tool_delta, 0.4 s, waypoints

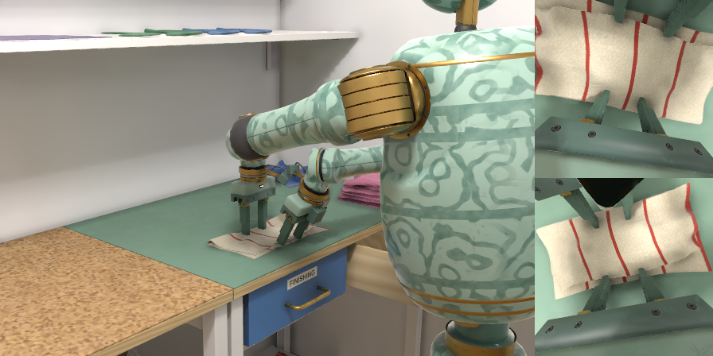R 54 495 1424, -35 88 31, 66 0 75, 49. L -32 498 1499, 1 100 -1, -65 0 -76, 49. Base. Camera 1312, 0 24 97, 100 0 0

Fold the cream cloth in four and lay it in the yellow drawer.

R499500502500500500500 L499500504500500500500 B500500500
